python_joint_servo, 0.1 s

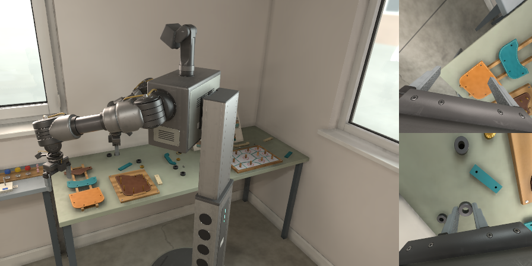R joints 75 13 -114 55 -59 3 97, 600 -205 71, 1 0 -100, -63 78 -1, 31. L joints 75 27 -97 70 -73 -8 133, 578 259 131, 0 0 -100, 0 -100 0, 110. Torso joints 840. Base. Camera -482 1143 970, 34 -85 -41, -92 -39 5
right.servo_j([1.306, 0.227, -1.996, 0.953, -1.024, 0.045, 1.689])
right.gripper.move(0.031)
left.servo_j([1.307, 0.466, -1.690, 1.226, -1.267, -0.140, 2.323])
left.gripper.move(0.110)
torso.move(0.840)
base.move(0.000, 0.000, 0.000)

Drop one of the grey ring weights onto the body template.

right.servo_j([1.314, 0.427, -1.916, 1.328, -1.078, -0.124, 1.803])
right.gripper.move(0.001)
left.servo_j([1.306, 0.467, -1.691, 1.226, -1.266, -0.141, 2.323])
